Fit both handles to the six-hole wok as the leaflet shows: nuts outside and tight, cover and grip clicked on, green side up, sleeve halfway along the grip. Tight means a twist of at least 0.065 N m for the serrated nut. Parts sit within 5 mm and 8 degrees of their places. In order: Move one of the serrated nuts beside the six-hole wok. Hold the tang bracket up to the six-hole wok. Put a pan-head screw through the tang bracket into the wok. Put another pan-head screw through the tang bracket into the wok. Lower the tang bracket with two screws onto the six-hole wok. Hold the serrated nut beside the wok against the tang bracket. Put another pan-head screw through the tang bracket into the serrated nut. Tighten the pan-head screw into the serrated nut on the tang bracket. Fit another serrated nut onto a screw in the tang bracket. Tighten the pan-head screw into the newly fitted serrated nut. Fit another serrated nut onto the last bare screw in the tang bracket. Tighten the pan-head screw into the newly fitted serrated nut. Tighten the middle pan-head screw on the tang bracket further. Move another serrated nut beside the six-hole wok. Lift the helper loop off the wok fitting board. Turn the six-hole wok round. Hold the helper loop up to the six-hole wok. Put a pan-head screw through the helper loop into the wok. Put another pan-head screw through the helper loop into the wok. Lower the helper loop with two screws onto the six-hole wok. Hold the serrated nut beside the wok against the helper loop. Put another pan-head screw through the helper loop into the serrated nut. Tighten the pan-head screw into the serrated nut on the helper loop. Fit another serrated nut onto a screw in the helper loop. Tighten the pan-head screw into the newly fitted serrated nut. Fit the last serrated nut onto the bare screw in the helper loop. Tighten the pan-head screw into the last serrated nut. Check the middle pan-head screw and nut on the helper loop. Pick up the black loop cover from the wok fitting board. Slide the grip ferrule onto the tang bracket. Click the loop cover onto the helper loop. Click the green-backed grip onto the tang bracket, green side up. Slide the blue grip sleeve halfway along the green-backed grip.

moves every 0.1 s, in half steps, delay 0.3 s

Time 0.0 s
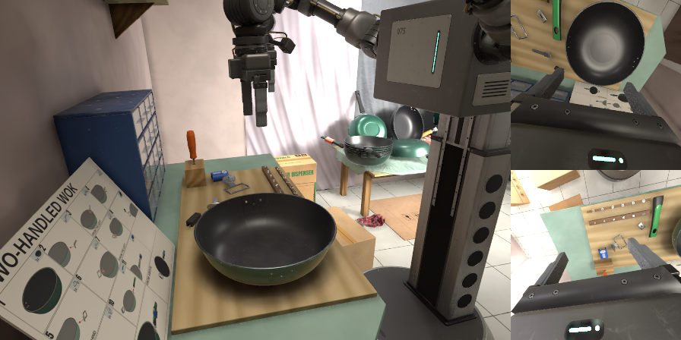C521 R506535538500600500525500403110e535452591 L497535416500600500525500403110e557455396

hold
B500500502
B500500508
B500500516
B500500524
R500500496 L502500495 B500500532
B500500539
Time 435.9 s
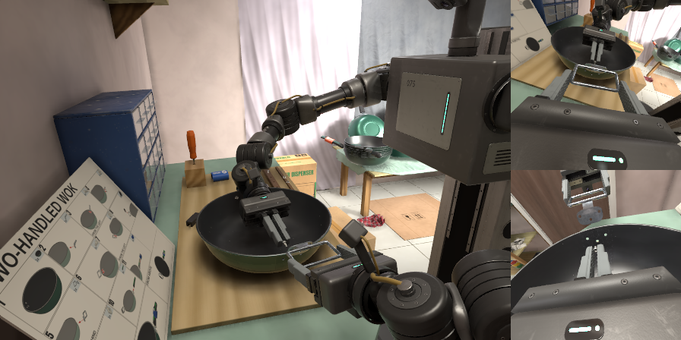C521 R510596392536532412407500463007e519554508 L522584364464529589593500537085e610532304

L493546508
L492526517
L490508522
L492500521
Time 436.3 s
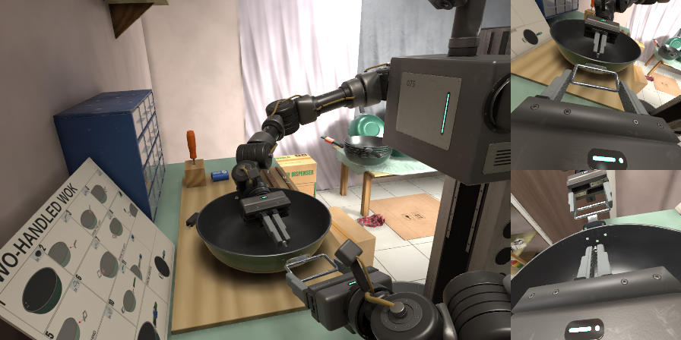C521 R510596392536532412407500463007e518554508 L521592364465529589593500537085e607535305

L494496516
L497496508
L498496505
hold
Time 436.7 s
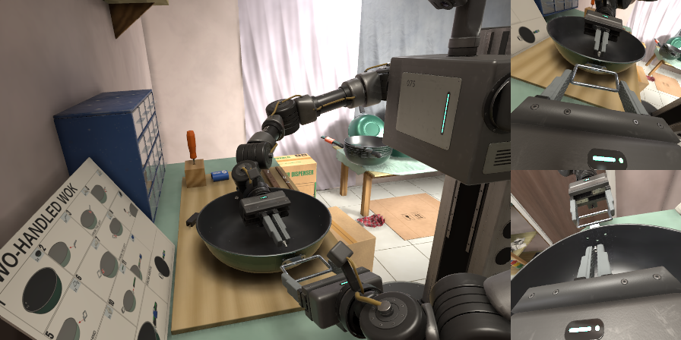C521 R510596392536532412407500463007e518554508 L519595368465529589593500537085e604537306

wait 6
L500498500
hold
hold
hold
R516498488496488500500
R534498478494478496500
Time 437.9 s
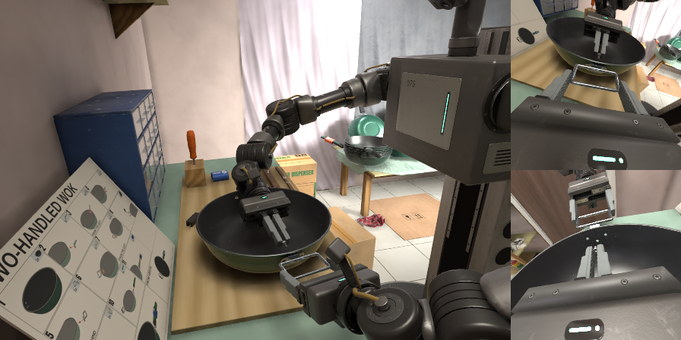C521 R510596392536532412407500463007e519554508 L519594369464529589593500537085e603537306

R533500476495480498500
R520502482497488499500
R509500491
R505500496
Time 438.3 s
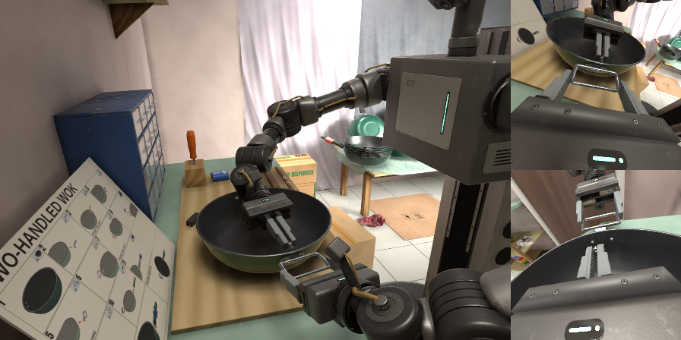C521 R514596389544529415411500454007e519554504 L519594369464529589593500537085e603537306

hold
hold
hold
R502500499
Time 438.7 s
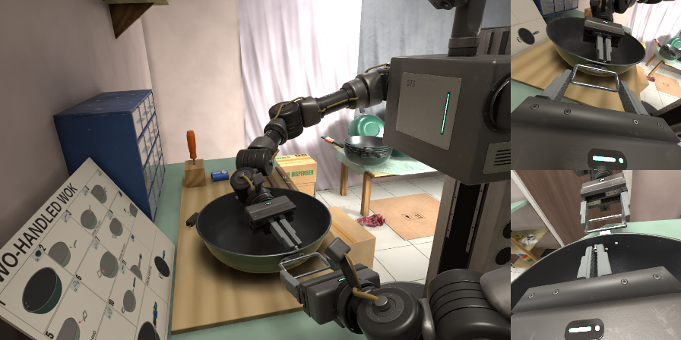C521 R516596387547528416413500451007e521555500 L519594369464529589593500537085e603537306

R505502496
R506502493
R504502494
hold
R502500499
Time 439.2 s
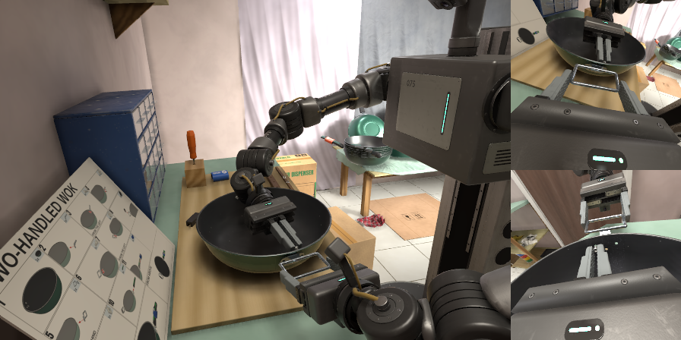C521 R516596387547528416413500451007e521555499 L519594369464529589593500537085e603537306

hold
hold
R501500497
R504502494
R506502493
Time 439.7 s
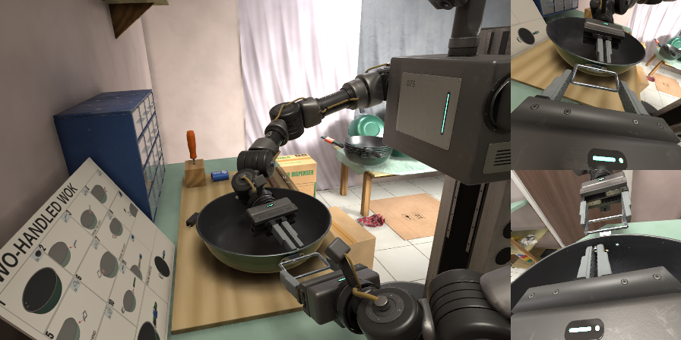C521 R517597386547528416413500451007e521555498 L519594369464529589593500537085e603537306

R504502494
hold
hold
hold
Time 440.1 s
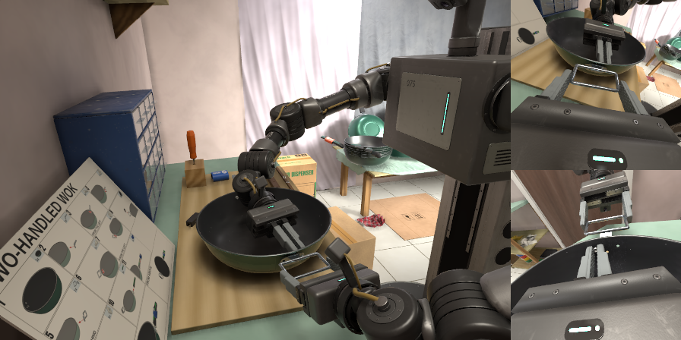C521 R518597385547528416413500451007e521555497 L519594369464529589593500537085e603537306

R502500499
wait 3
R500502500 L500502500
hold
R500500500500500500510
R500500500500500500506
hold
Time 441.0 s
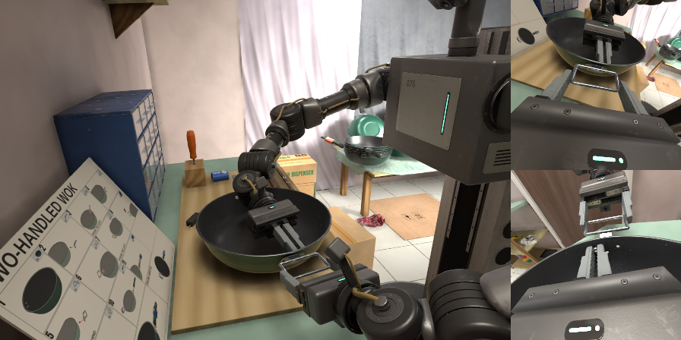C521 R518597384547528416413500451007e522555497 L519594369464529589593500537085e603537306

hold
R499498503
R491490518
R480476533
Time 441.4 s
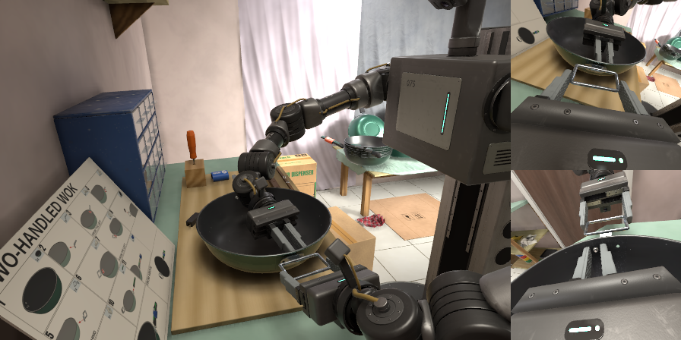C521 R518597384547528416413500451015e522556497 L519594369464529589593500537085e603537306

R477450541
R482428537
R482414533
R483418534502500499505
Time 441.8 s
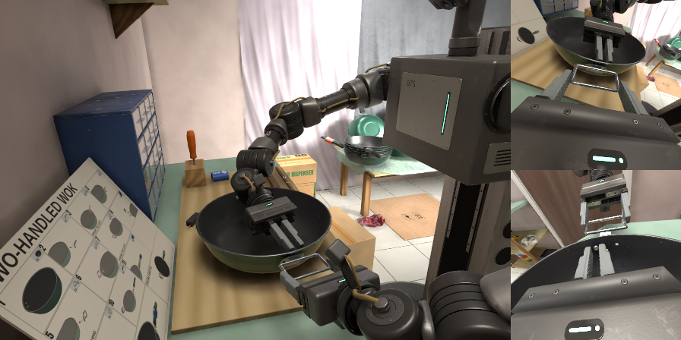C521 R516595387547528416413500451013e520554500 L519594369464529589593500537085e603537306

R486448551515502500500
R493482565529506500500
R495502575537508498500
R496506577537508498500
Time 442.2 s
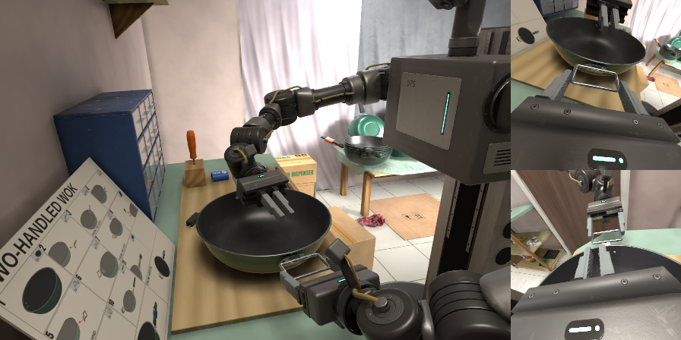C521 R512580395546528416413500452013e517545509 L519594369464529589593500537085e603537306

R495506575538508500500
R498506576538510500500
R497504574538512500500
R496504577538512502500
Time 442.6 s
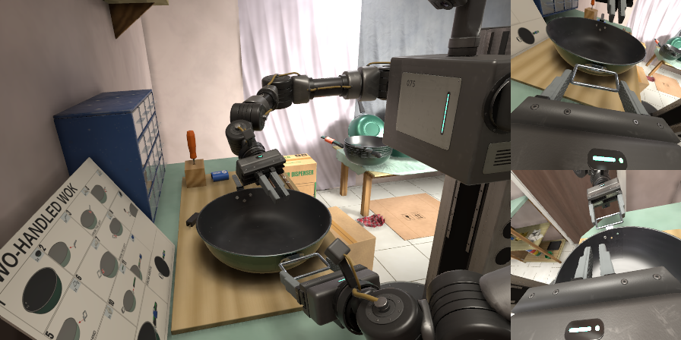C521 R511578409543546422410511458013e515533520 L519594369464529589593500537085e603537306

R494504578537512503500
R496504577537514503500
R494504578535516504500
R496502577536516506500
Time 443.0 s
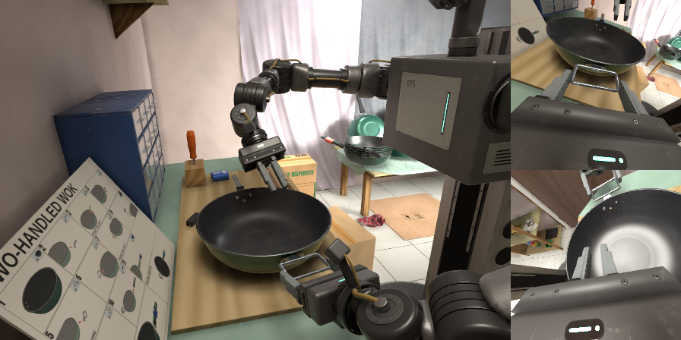C521 R510579424536565433407521470018e515521528 L519594369464529589593500537085e603537306

R494504578536516506500
R494502578534516506500
R494502578534518506500
R495502579535518508500
